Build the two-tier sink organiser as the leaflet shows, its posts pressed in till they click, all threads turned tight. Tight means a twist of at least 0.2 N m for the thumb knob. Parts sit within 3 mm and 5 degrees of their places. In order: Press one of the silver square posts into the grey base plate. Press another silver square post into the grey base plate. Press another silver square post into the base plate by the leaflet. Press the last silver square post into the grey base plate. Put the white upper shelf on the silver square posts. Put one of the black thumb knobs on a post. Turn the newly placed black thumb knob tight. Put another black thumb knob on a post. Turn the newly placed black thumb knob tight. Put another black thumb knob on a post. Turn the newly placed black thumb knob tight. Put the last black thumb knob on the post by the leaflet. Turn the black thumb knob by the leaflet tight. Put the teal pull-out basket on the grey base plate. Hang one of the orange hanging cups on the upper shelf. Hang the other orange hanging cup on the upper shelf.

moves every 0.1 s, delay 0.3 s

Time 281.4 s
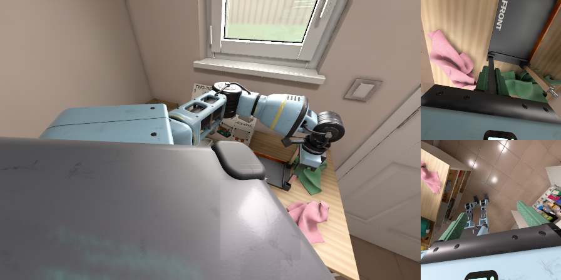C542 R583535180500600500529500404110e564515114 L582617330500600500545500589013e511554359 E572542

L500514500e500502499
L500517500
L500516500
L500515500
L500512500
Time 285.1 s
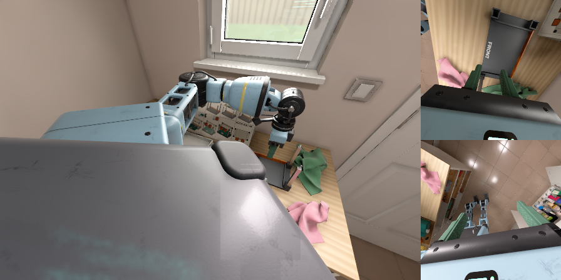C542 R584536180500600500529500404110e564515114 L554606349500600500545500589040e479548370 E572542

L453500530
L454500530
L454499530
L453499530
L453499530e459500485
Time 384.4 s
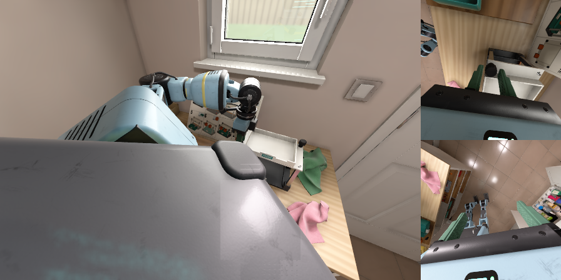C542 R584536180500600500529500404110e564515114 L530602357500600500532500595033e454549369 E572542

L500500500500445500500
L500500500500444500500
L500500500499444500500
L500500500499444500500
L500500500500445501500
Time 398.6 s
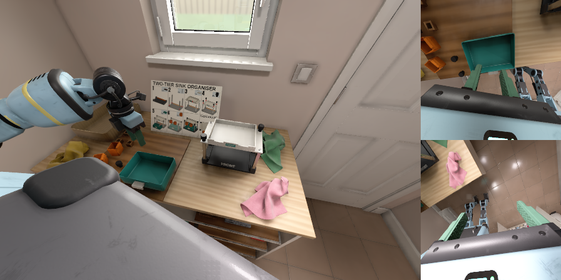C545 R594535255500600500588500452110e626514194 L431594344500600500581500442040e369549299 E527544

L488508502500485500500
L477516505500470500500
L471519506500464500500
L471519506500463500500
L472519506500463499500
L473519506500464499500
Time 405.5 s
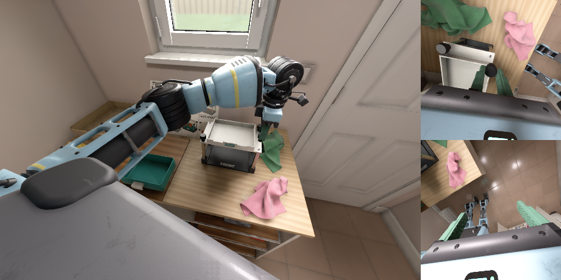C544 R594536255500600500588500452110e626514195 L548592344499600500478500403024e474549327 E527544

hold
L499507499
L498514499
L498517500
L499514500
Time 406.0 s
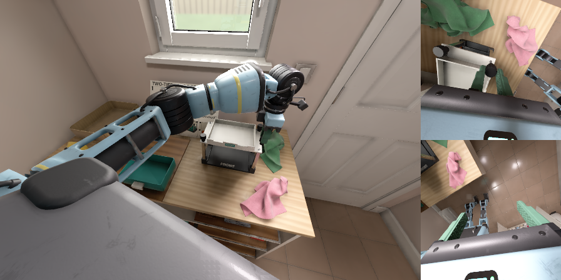C544 R594535255500600500588500452110e626514194 L549593345500600501479501402024e474550327 E527544

L500512500
L500510500
L499507500
hold
L499503499
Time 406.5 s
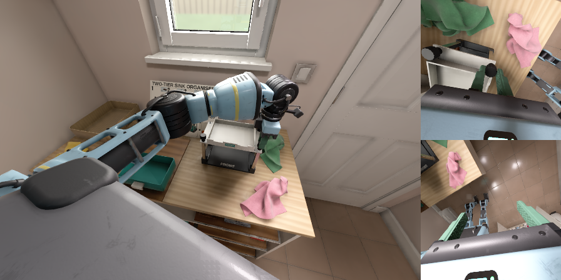C545 R594535255500600500588500452110e626514194 L548601345501600501479501402024e473554327 E527544

hold
L499503499499504501500
L499503499500522501500
L499503499500543500500
L499503499500553500500
L499503499500555501500
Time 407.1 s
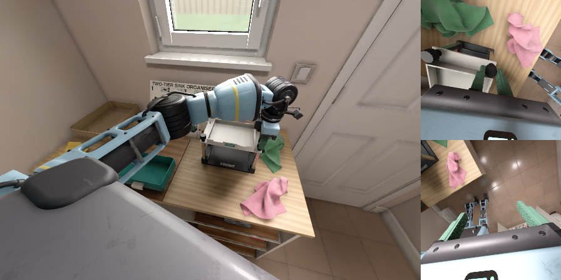C544 R594536255500600500588500452110e626514195 L548601345500600501466501406024e473553327 E527544

L499503499500555501500
L499502499500555500500
L499502499500556500500
L499502499500555500500
L499502499500556500500
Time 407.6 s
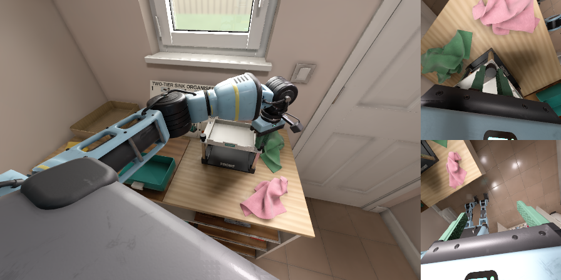C545 R594536255500600500588500452110e626514194 L548601345501600500403500478024e473552327 E527544

L499502499501556500500
L499502499500555500500
L499502499500555500500
L498502499500556500500
L498501499500555501500
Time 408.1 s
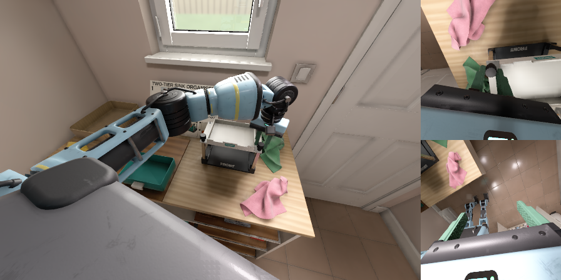C545 R594535255500600500588500452110e626514194 L548601345501600500430500571024e473551327 E527544

L498501499500555501500
L498501499500555501500
L498501499500556500500
L499501500500555500500
L499501500501555500500
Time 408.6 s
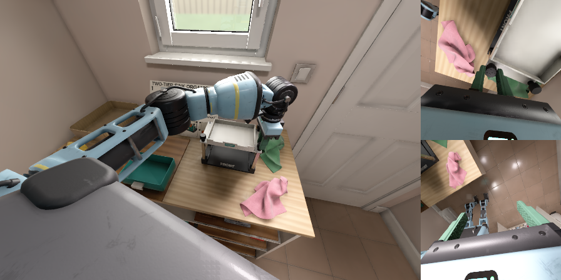C545 R594535255500600500588500452110e626514194 L548601344500600500525500597024e473550327 E527544

L499501500501555500500
L499501500501555500500
L499500500501555500500
L499500500500555500500
L499500500500555500500
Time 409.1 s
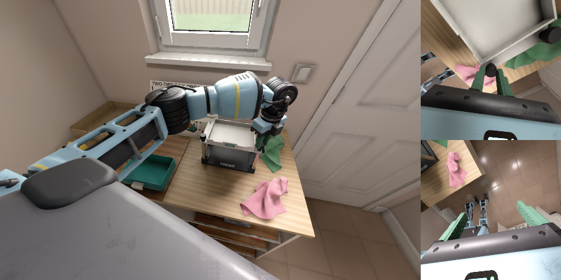C545 R594535255500600500588500452110e626514194 L548601344500600500595500530024e473549327 E527544

L499500500500555500500
L499500500500555500500
L499500500500554500500
L499500500500550500500
L499500500500532500500
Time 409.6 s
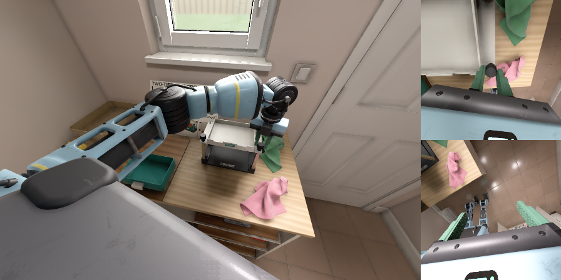C545 R594535255500600500588500452110e626514194 L548601344500600500574500433024e473549327 E527544

hold
hold
L499500500500500500500
hold
L499500500500500500510
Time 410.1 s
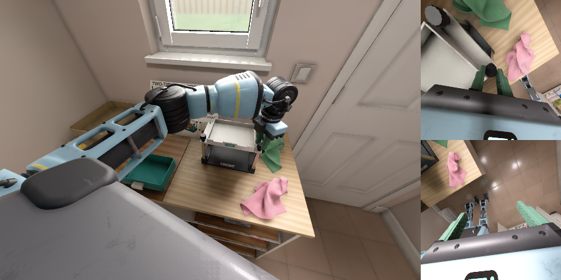C545 R594535255500600500588500452110e626514194 L548601344500600500535500406024e473548327 E527544

L499500500500499500508
hold
hold
L501500500500496500500
L501499500500477500500
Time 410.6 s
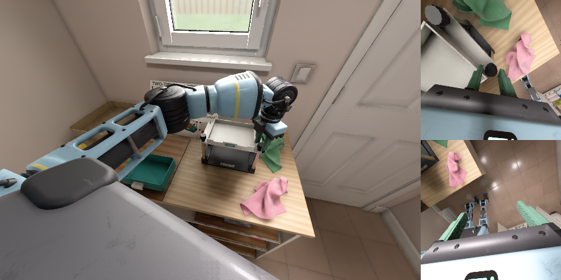C545 R594535255500600500588500452110e626514194 L548601344500600500535500406032e473548327 E527544

L500499500500456500500
L500499500500447500500
L500500500500445500500
L500499500500444500500
L500499500500444500500
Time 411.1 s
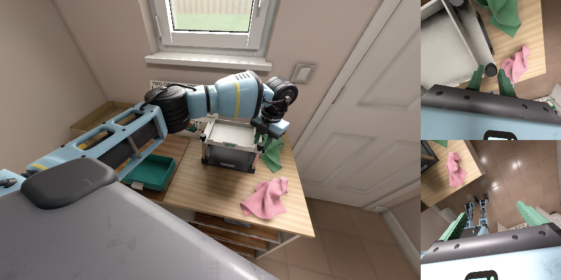C545 R594535255500600500588500452110e626514194 L548601344500600500578500437032e473548327 E527544

L500500500500445499500
L500500500499444499500
L500500500499444500500
L500500500500445500500
L500501500500445500500
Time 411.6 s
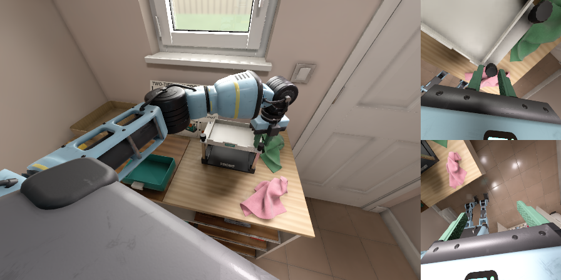C545 R594535255500600500588500452110e626514194 L548601344500600500593500536032e473549327 E527544

L500500500500445500500
L500500500500444500500
L500500500499445500500
L500500500499444500500
L500500499500444500500
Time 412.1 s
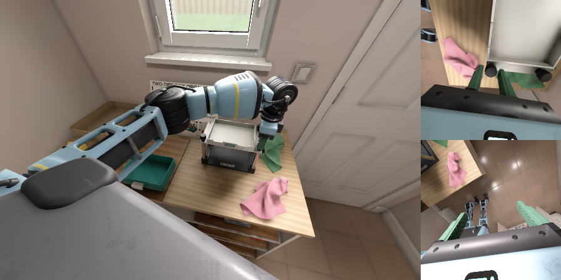C545 R594535255500600500588500452110e626514194 L548601344500600501516499599032e473550327 E527544

L500500500500445500500
L500500500500445500500
L500500500500444500500
L500500500499444500500
L500500500499444500500
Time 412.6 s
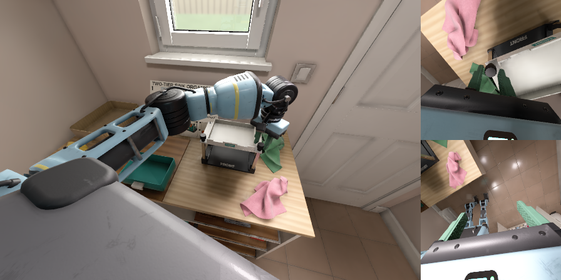C545 R594535255500600500588500452110e626514194 L548601344500600500423500564032e473551327 E527544

L500500500500444500500
L500500500500445500500
L500501500499445500500
L500501500499444501500
L500500500500444501500
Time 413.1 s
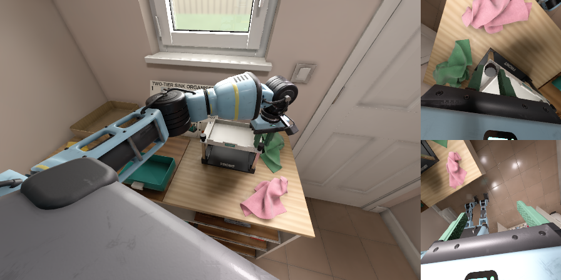C545 R594535255500600500588500452110e626514194 L548601344501600500406501465032e473552327 E527544

L500500500500444500500
L500500500500449500500
L499500500500467500500
hold
L500500500
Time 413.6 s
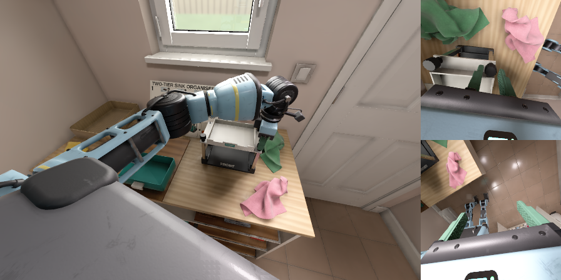C544 R594535255500600500588500452110e626514194 L548601344500600500480500402032e473553327 E527544

L501500500500500500481
hold
L500500500
hold
L500500500500504500500
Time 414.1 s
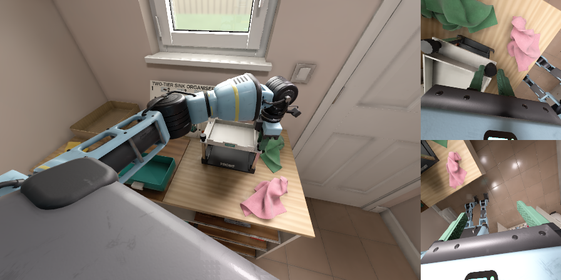C545 R594535255500600500588500452110e626514194 L548601344500600500491500400024e473553327 E527544

L500500500500524500500
L500500500500544500500
L500500500500553500500
L500500499500555500500
L500500499500555500500
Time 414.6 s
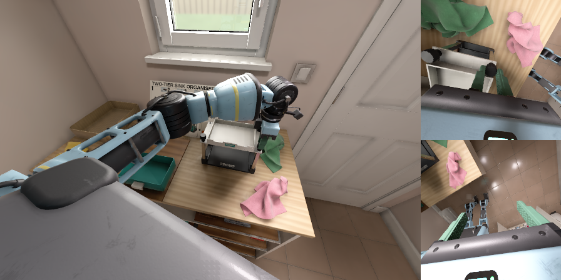C545 R594535255500600500588500452110e626514194 L548601344500600500458500409024e473553327 E527544

L499500499500557500500
L499500499500556500500
L499500499500555500500
L499500500500555500500
L499500500500556500500
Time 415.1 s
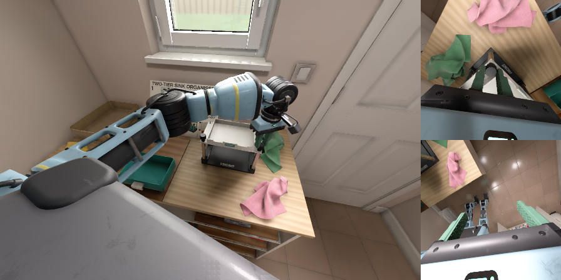C545 R594535255500600500588500452110e626514194 L548601344500600500400500490024e473551327 E527544

L499500500500556500500
L499500500500555500500
L499500500500555500500
L499500500500556500500
L498500500500555500500
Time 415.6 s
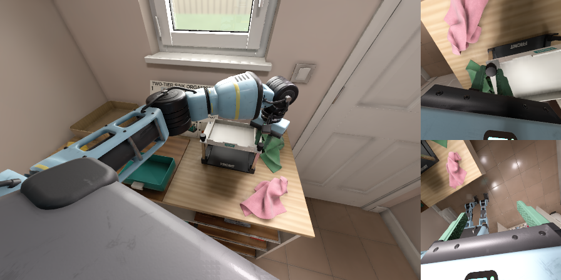C545 R594535255500600500588500452110e626514194 L548601344500600500441500581024e473550327 E527544

L498500500500556500500
L498500501500556500500
L499500501500555500500
L499500501500556500500
L499500501501556500500
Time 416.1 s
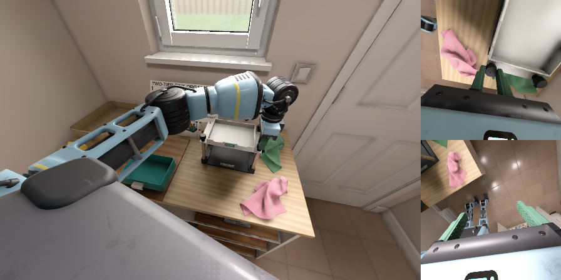C545 R594535255500600500588500452110e626514194 L548601344500600500540500592024e473549327 E527544

L499500501501556500500
L499500501500555500500
L499500501500555500500
L499500502501555500500
L499500502501555500500
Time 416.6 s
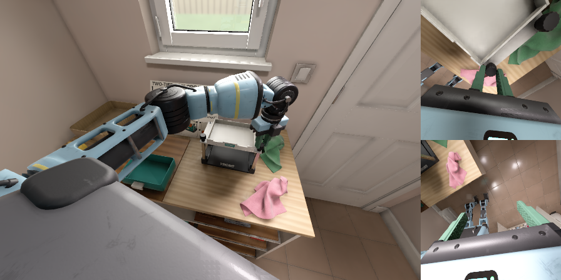C544 R594535255500600500588500452110e626514195 L548601344500600500599500511024e473549327 E527544

L500500501501555500500
L500500501500556500500
L500500501500552500500
L500500501500532499500
L500500501500512499500
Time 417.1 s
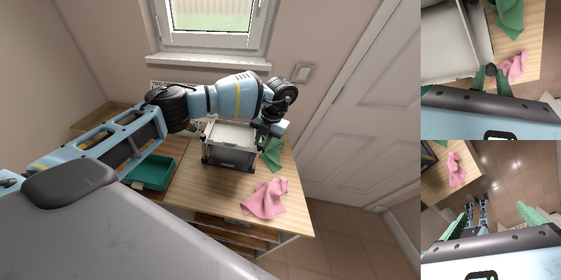C544 R594535255500600500588500452110e626514195 L548601344500600500560500420024e473548327 E527544

hold
hold
L500500501500499500510
L500500501500499500509
hold
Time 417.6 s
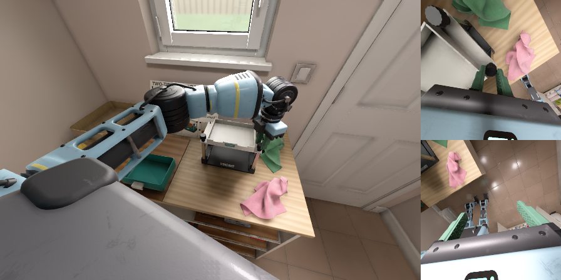C544 R594535255500600500588500452110e626514195 L548601344500600500534500406024e473548328 E527544

hold
L500500499500496500500
L500500500500477500500
L500500500500456500500
L500499500500446500500
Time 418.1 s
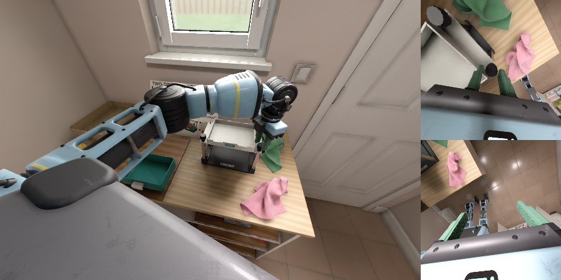C545 R594535255500600500588500452110e626514194 L548601344500600500536500407033e473548327 E527544

L500499500500445500500
L500500500499445500500
L500500500499444500500
L501500500500444500500
L501500500500444500500
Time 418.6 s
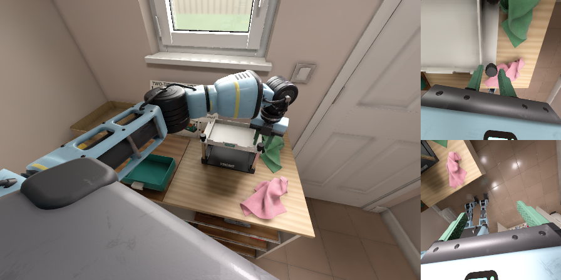C544 R594535255500600500588500452110e626514194 L548601344500600500597500474033e473549327 E527544

L500500500500444500500
L499500500500444500500
L500500500500444500500
L500500500500444500500
L500500500500445500500
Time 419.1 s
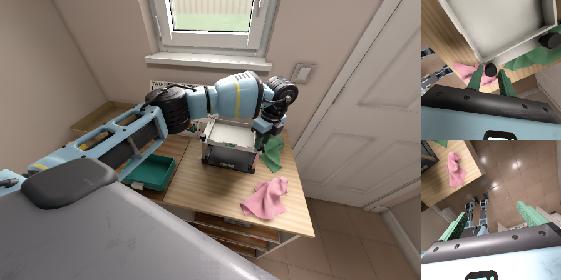C545 R594535255500600500588500452110e626514194 L548601344500600500571500570033e473549327 E527544

L500500500500444500500
L500500500500444500500
L500500500500445500500
L500500500500445500500
L500500499500445500500
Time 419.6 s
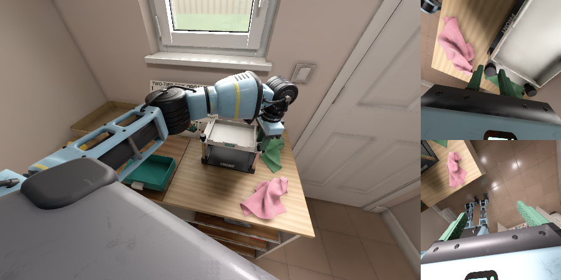C545 R594535255500600500588500452110e626514194 L548601344500600500475500597033e473550327 E527544

L500500499500444500500
L500500500500444500500
L500500501500444500500
L500500500499444500500
L500500500499444500500
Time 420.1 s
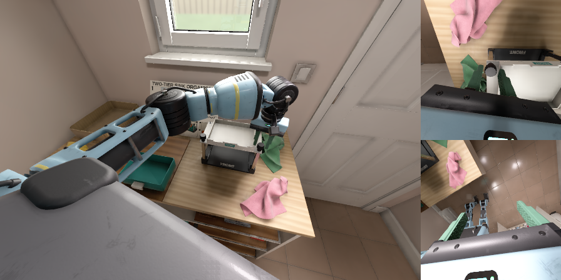C545 R594535255500600500588500452110e626514194 L548601344500600500404500527033e473551327 E527544

L500500500500444500500
L500500500500444500500
L500500500500444500500
L500500500500445500500
L500500500500448500500
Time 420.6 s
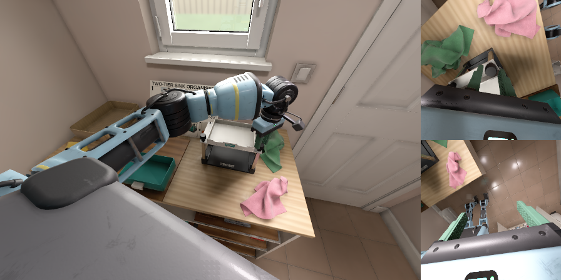C545 R594535255500600500588500452110e626514194 L548601344500600500429500430033e473552327 E527544

L500500500499467500500
hold
hold
L500500500500500500481
hold
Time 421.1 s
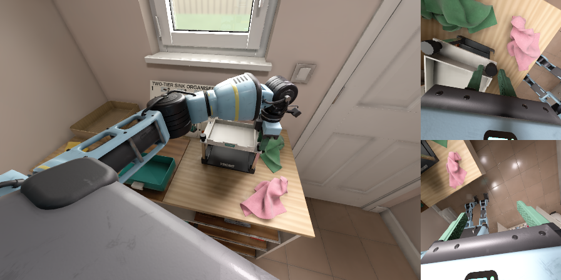C545 R594535255500600500588500452110e626514194 L548601344500600500491500400033e473553327 E527544

hold
hold
L500500500500504500500
L500500500501523500500
L500500500501544500500
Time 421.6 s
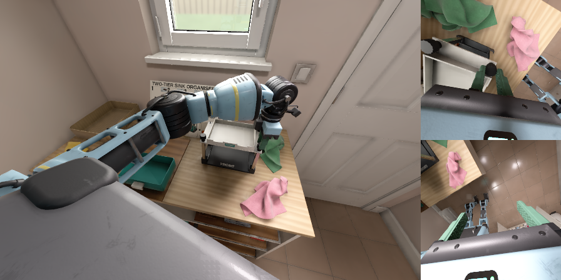C544 R594535255500600500588500452110e626514195 L548601344500600500491500400024e473553327 E527544

L500500500500554500500
L500500500500556500500
L500500500501556500500
L500500500501556500500
L500500500500556500500
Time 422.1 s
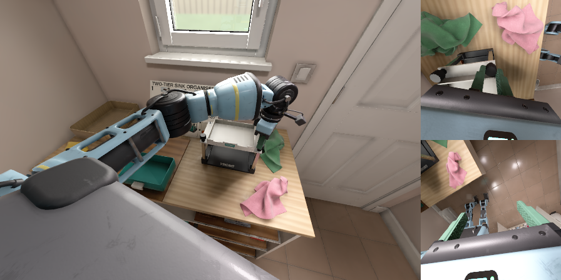C545 R594535255500600500588500452110e626514194 L548601344500600500425500434024e473552327 E527544

L500500500500555500500
L499500500500555499500
L499500500500556499500
L499500500500556500500
L499500500500556500500
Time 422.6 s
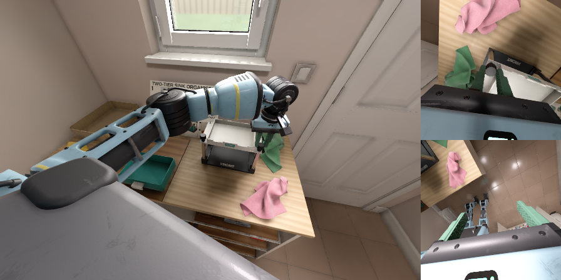C545 R594535255500600500588500452110e626514194 L548601344500600500405500531024e473551327 E527544

L499500500500556500500
L499500500500556500500
L499500500500556500500
L499500500500556500500
L499500501500555500500
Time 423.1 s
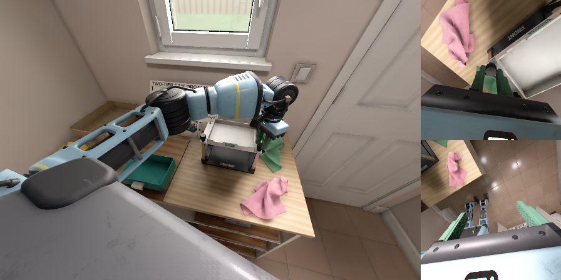C545 R594535255500600500588500452110e626514194 L548601344500600500479500598024e473550327 E527544

L499500501500556500500
L499500501501556500500
L499500501501555500500
L499500501500556500500
L499500501500556500500
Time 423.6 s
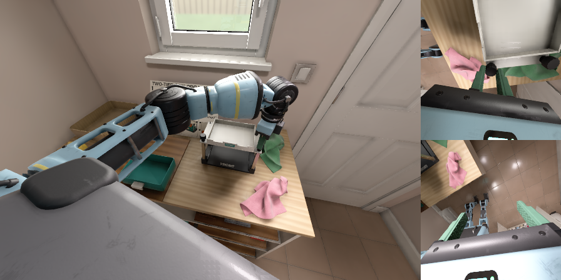C544 R594535255500600500588500452110e626514195 L548601344500600500574500568024e473549327 E527544

L499500501501555500500
L499500501501556500500
L499500501500556500500
L500500501500556500500
L500500501500555500500
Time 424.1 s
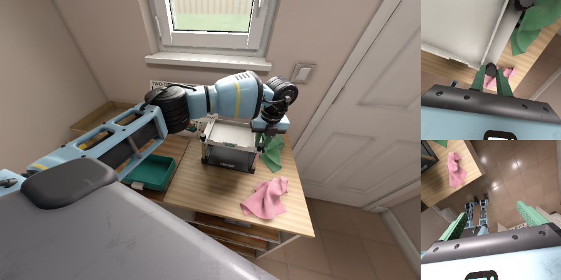C544 R594535255500600500588500452110e626514195 L548601344500600500596500470024e473548327 E527544

L500500501500552499500
L500500501500533499500
L500500501500512500500
L500500501500502500500
hold
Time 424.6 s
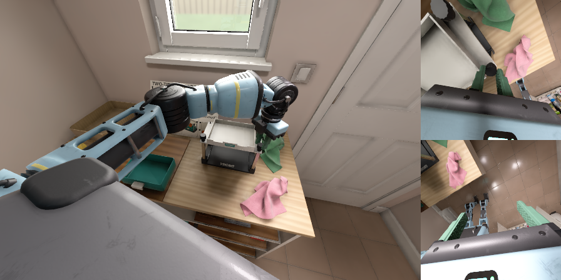C544 R594535255500600500588500452110e626514195 L548601344500600500536500407024e473548327 E527544

L500500501500500500510
L500500501500499500509
hold
hold
L500500499500496500500
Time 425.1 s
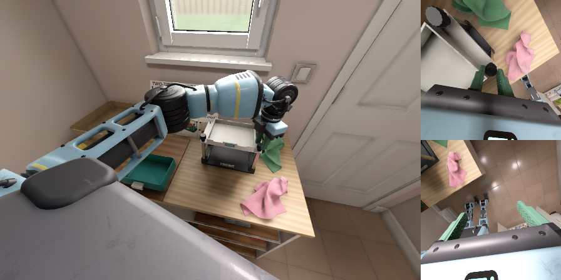C544 R594535255500600500588500452110e626514194 L548601345500600500534500406033e473548327 E527544

L500500499500477500500
L500500500500457500500
L500500500500446500500
L500500500500444500500
L500499500500444500500
